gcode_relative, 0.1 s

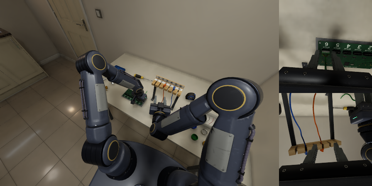R 440 49 214, 96 20 -18, -20 98 -1, 44. L 497 203 35, 21 -3 -98, 18 98 0, 32. Camera 44 30 734, 58 23 -78, 37 -93 0

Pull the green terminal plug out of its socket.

T2 G91 G1 X0.0 Y0.0 Z0.0 A-0.1 B0.2 C0.0 S0.0
